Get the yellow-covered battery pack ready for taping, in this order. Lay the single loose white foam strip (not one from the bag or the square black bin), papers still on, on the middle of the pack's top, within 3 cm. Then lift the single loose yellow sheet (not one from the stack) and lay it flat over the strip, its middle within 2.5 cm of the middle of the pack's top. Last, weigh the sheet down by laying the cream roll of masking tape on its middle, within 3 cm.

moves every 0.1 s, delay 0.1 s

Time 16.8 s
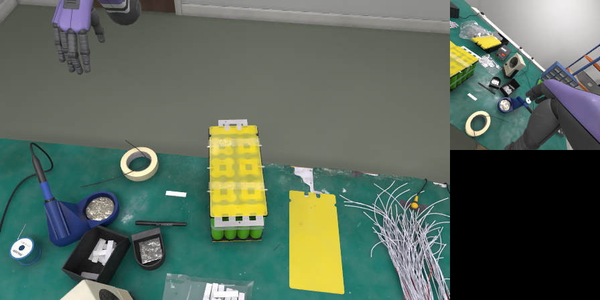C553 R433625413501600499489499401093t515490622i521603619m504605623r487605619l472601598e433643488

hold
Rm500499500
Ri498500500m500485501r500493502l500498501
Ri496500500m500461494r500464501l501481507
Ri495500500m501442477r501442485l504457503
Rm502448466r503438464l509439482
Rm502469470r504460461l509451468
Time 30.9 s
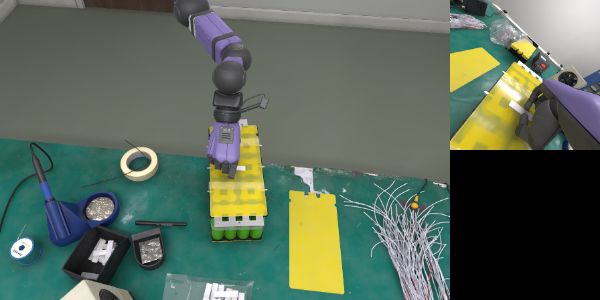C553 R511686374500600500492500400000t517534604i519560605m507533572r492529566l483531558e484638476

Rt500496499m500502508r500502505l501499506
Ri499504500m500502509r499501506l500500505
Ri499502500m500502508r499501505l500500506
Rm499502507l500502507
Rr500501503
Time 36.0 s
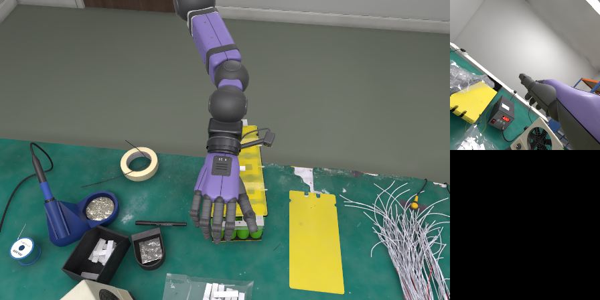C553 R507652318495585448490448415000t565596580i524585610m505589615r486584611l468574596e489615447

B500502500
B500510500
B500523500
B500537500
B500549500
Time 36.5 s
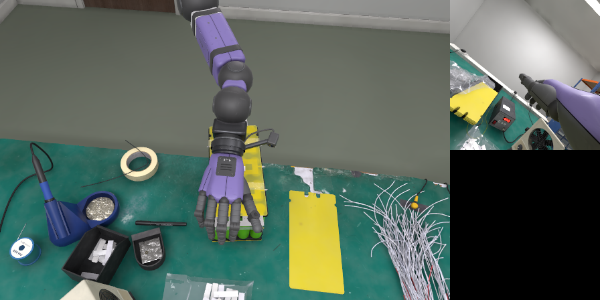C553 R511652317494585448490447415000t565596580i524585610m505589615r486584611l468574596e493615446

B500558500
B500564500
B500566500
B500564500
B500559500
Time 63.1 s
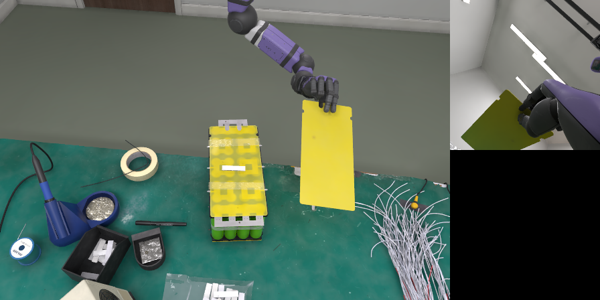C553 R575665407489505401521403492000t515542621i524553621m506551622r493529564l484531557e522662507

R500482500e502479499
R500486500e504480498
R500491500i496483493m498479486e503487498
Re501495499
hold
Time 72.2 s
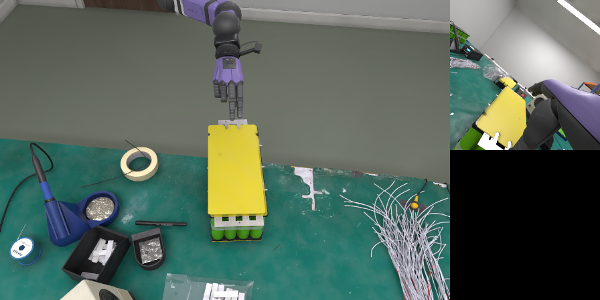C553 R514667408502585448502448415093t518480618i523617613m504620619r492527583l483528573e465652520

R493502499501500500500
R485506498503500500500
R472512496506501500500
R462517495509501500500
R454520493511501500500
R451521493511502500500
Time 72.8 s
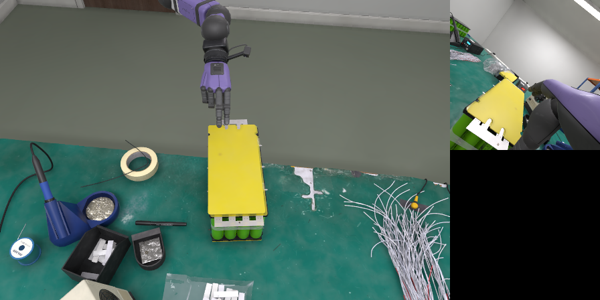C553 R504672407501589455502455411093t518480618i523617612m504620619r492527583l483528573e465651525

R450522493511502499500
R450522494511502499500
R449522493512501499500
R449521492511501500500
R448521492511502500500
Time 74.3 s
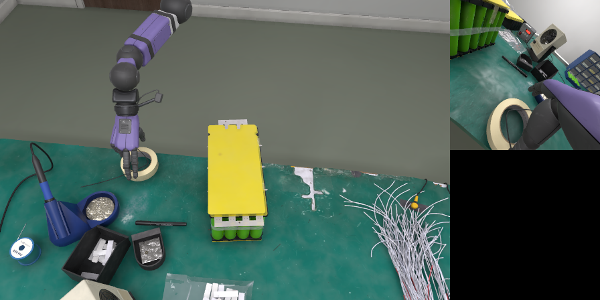C553 R444708399500600499496499400093t518480618i523617612m504620619r492527583l483528573e470652504

hold
R500500500501500500500
hold
R500503500500500500500
R500508500
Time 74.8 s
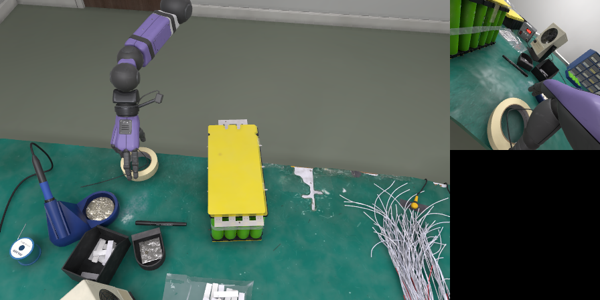C553 R444708399500600500496500400093t518480618i523617612m504620619r492527583l483528573e470652504

R499515500
R498519499
R499517500
R499512500
hold
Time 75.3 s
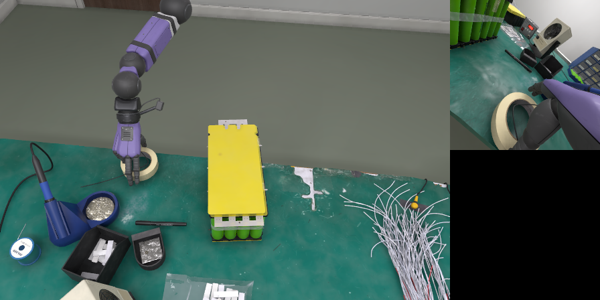C553 R443716399500600500496500400093t518480618i523617612m504620619r492527583l483528573e469652503

hold
R500500500
Rt501500500
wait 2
Rt499504502i499494503m500490503
Rt497506503i500493504
Rt495509502i500492504m500490503
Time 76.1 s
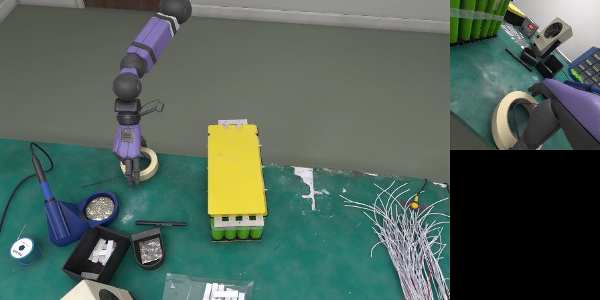C553 R443717399500600500496500400093t518481619i522615614m504615620r492527583l483528573e469652503

Rt492512501i500493503m500490502
R500500499t489513500i499492503m500490502
Rt491513500i499492503m500490502
hold
Rt501511501m500489502
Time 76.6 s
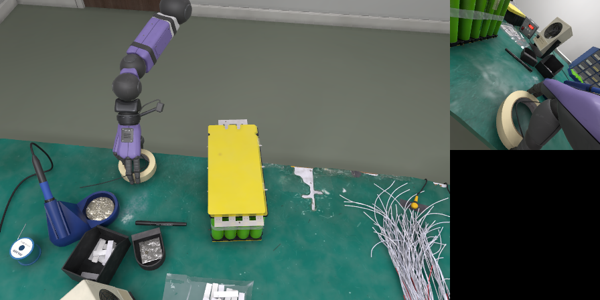C553 R443717399500600500496500400093t507490620i522609617m504609622r492527583l483528573e469652503

Rt507509501
Rt511509501
Rt510508501
hold
hold
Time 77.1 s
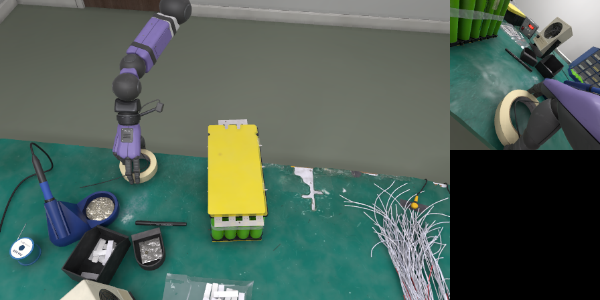C553 R443717399500600500496500400093t518490621i522610616m503608622r492527583l483528573e469652503

hold
R501500500
hold
hold
hold
R499498500500500496500
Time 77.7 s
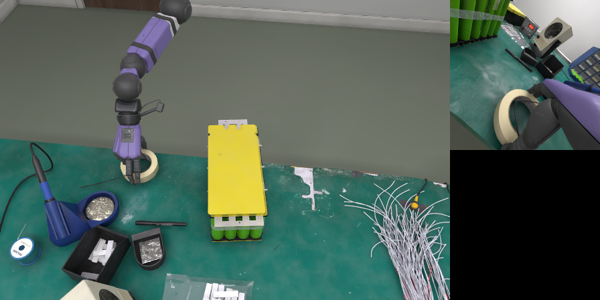C553 R443717399500600500496500400093t520490621i522610616m503607622r492527583l483528573e469652503

R498495500500500491500
R495492500500501486500
R495490500500501483500
R496491501500500481500
R499492502500500482500
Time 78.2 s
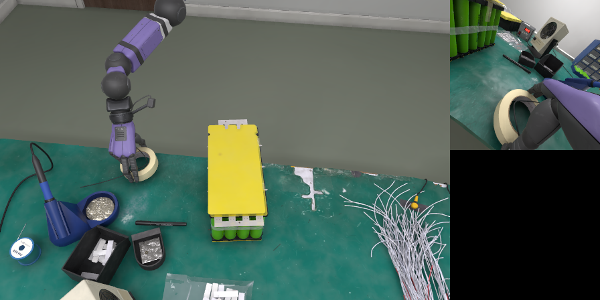C553 R443714399517599500495501400093t520490621i522610616m503607622r492527583l483528573e464651498

R509493505500500488500
R520495508
R527498510
R527499510
R527500509
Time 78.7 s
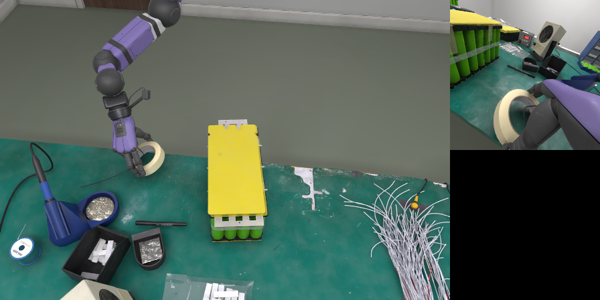C553 R449711402533594500495501400093t520490621i522610616m503607622r492527583l483528573e462651498

R527500509
R527500509
R525500509
R522500508
R516500506
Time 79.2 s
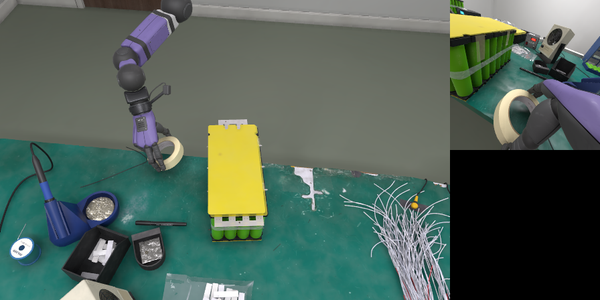C553 R463711407533594500495501400093t520490621i522610616m503607622r492527583l483528573e470652507

R508500502
R503500501
hold
hold
hold
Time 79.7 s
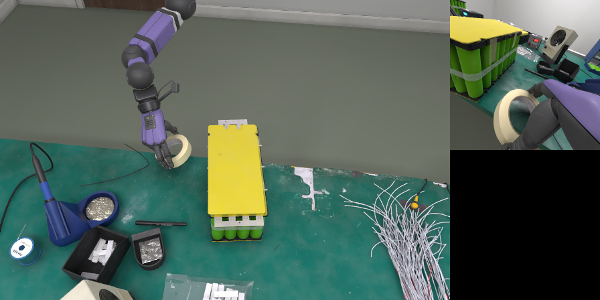C553 R468711409533594500495501400093t520490621i522610616m503607622r492527583l483528573e473653510

R500495499e499495499
R500487499e499488499
R499479499e500481499
R499474500e500478500
R500473500e500477500
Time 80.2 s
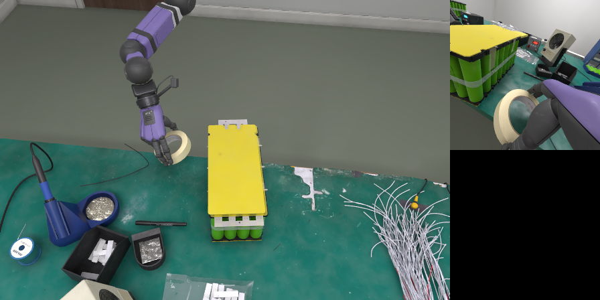C553 R467705408533594499495501400093t520490621i522610616m503607622r492527583l483528573e472648509

R501475500e500478500
R500479500e500479500
R500480500e500479500
R500482500e500479500
R500489500e500483500
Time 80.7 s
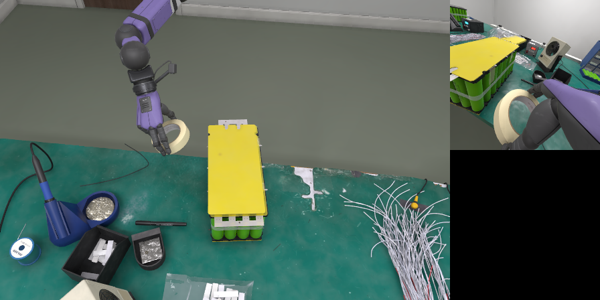C553 R467693408533594499495501400093t520490621i522610616m503607622r492527583l483528573e472637509

hold
hold
hold
hold
R500498500
R500492500500500502500
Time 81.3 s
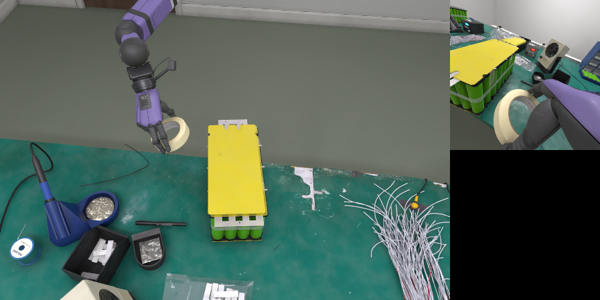C553 R467691408533594500495501400093t520490621i522610616m503607622r492527583l483528573e472633509

R501483500500500504500
R504469497501501509500
R508459493501501513500
R521460483500501513500
R532470475500500510500
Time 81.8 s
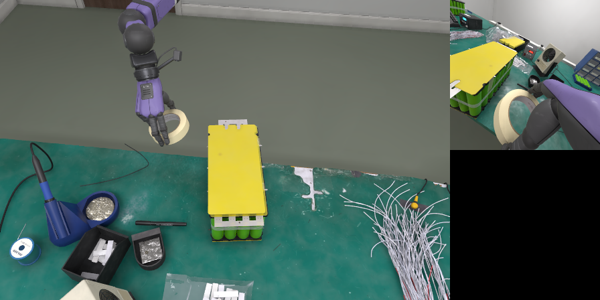C553 R469680407522598500494501400093t520490621i522610616m503607622r492527583l483528573e474633512

R540482469500500507500
R540491468500500506500
R541496468500501505500
R542496467499501505500
R543495466499501505500
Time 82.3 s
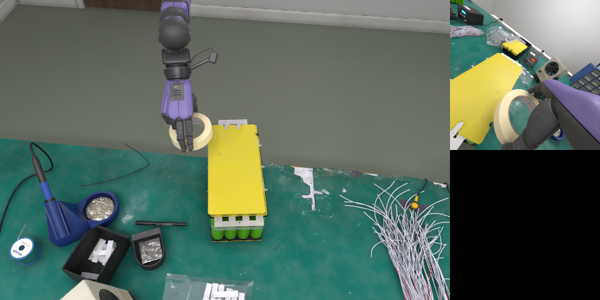C553 R488671393510600500494501400093t520490621i522610616m503607622r492527583l483528573e475632503

R544496466500500505500
R543500466500500505500
R540508470500501505500
R528515479500501504500
R514517489
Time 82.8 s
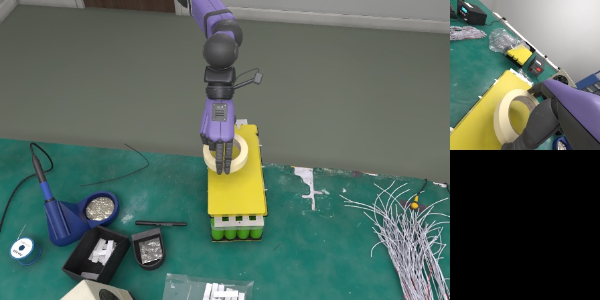C553 R510671376502600501493501400093t520490621i522610616m503607622r492527583l483528573e487627481

R503514497
hold
hold
hold
hold
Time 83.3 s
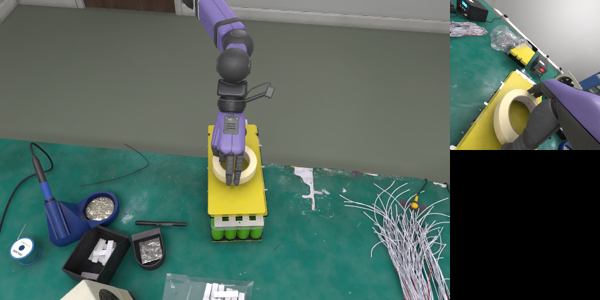C553 R514676373500600500493500400093t521490621i522610616m503607622r492527583l483528573e489625478

hold
hold
hold
R499499500
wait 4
R500501500
R500502500
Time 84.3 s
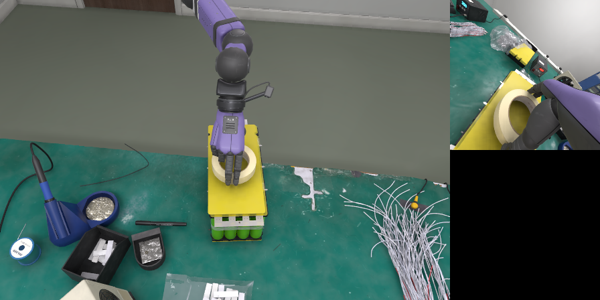C553 R514676373500600500493500400093t521490621i522610616m503607622r492527583l483528573e489625478

R500503500
R500503500
R500503500
R500503500
R500503499
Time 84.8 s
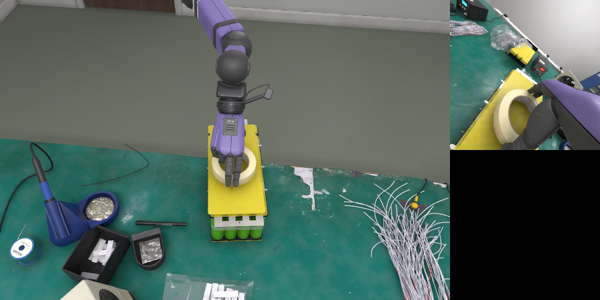C553 R514678374500600500493500400093t521490621i522610616m503607622r492527583l483528573e489625479

R500503499
R501503500
R500500500
R500500501
hold
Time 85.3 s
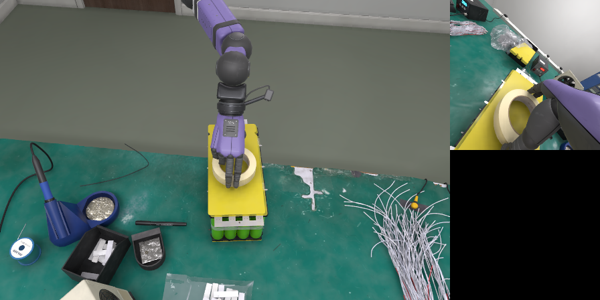C553 R514679373500600500493500400093t521490621i522610616m503607622r492527583l483528573e489625478

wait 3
Rt500506501i500496502m500495501
Rt498496498i501505497m500510497
R501500501i501504498
Rt498496497i501504498m501510496
R500500500t499497498i501503498m500507497
Rt498496499i500503498m500504499
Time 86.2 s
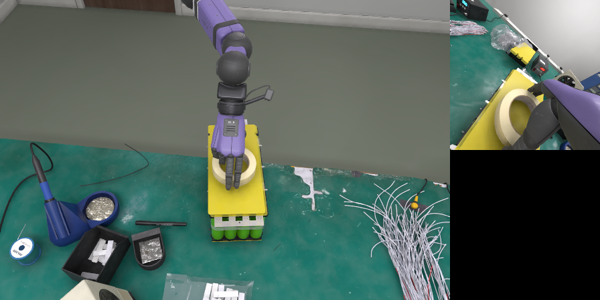C553 R514679374500600500493500400093t519486619i523614614m503617619r492527583l483528573e489625479

Rt498496500m500501501
hold
Rt499498500
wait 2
R500496500
R500490500
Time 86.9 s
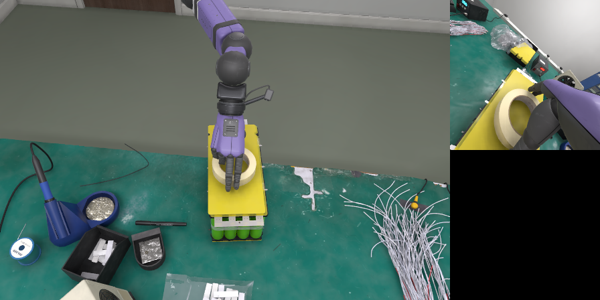C553 R514679373500600500493500400093t517481618i523617613m503620619r492527583l483528573e489625478

R501481500
R501473501
R500464504
R500460508
R501463511
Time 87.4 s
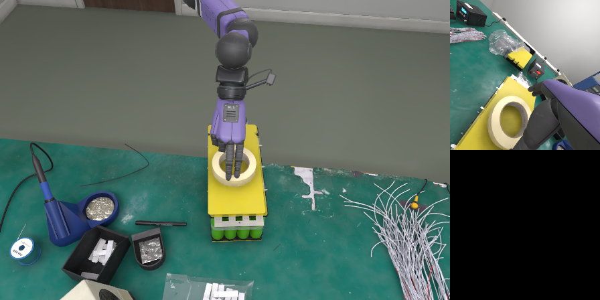C553 R514665375501600500493500400093t517481618i523617613m503620619r492527583l483528573e490625478

R501470511500500501500
R500479509
R500487506
hold
hold
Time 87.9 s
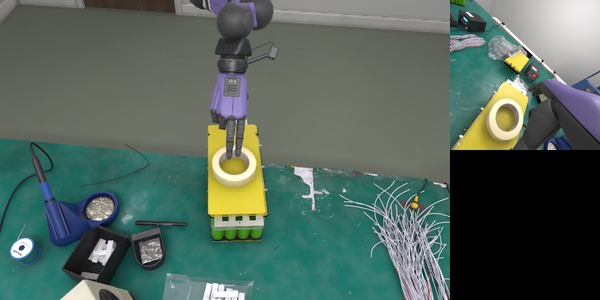C553 R514654380501600500493500400093t517481618i523617613m503620619r492527583l483528573e494623476

R500500500
hold
R500500500
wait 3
R499501500
hold
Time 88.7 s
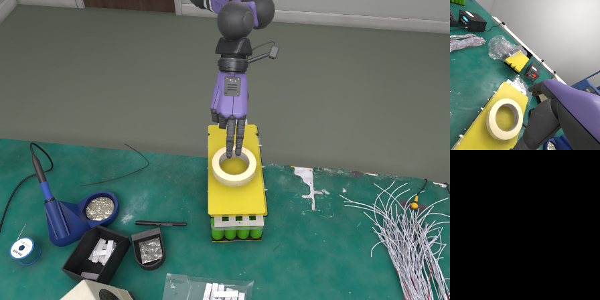C553 R515653379500600500493500400093t517481618i523617613m503620619r492527583l483528573e495623475

hold
hold
hold
hold
hold
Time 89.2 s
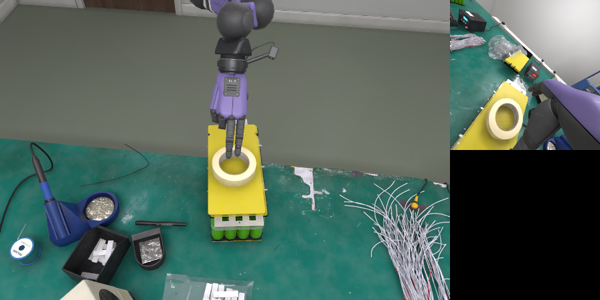C553 R514654379500600500493500400093t517481618i523617613m503620619r492527583l483528573e495623475

hold
hold
hold
hold
hold
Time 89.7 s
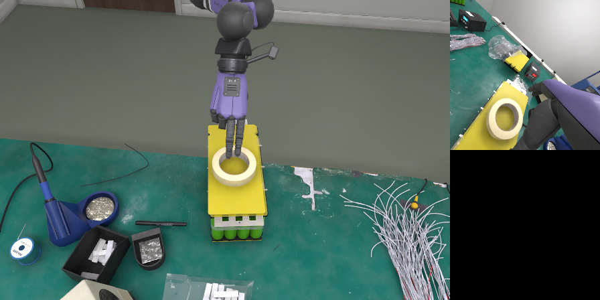C553 R514654379500600500493500400093t517481618i523617613m503620619r492527583l483528573e495623475

done
